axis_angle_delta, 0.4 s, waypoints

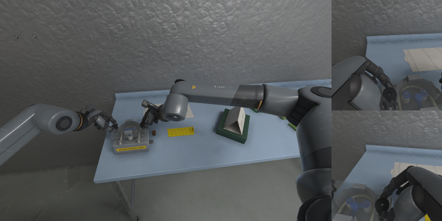R 568 -37 982, 7 57 -82, 97 -24 -9, 8, tips 14 30 122, 25 64 125, 6 45 63, -13 42 57. L 585 99 980, -3 -57 -82, -99 -7 9, 11, tips 19 -27 124, 25 -62 124, 6 -45 63, -14 -42 56. Base. Head -14 39. Camera 133 -22 1405, 75 -19 -63, -25 -97 0

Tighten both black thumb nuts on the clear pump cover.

right position: -0.1 0.1 -0.1; rotation: -0.03 -0.03 -1.00 10.4; gripper: 0.0; thumb: 0.6 0.8 -0.1; index: -0.1 -1.5 -0.5; middle: 0.0 0.0 0.0; ring: 0.0 0.0 0.0
left position: 0.1 0.1 -0.1; rotation: -0.01 -0.04 -1.00 10.6; gripper: 0.0; thumb: -0.1 -2.6 -0.9; index: -0.2 2.1 -0.9; middle: 0.0 0.0 0.0; ring: 0.0 0.0 0.0
base: 0.0 0.0 0.0
head: 0.1 0.0
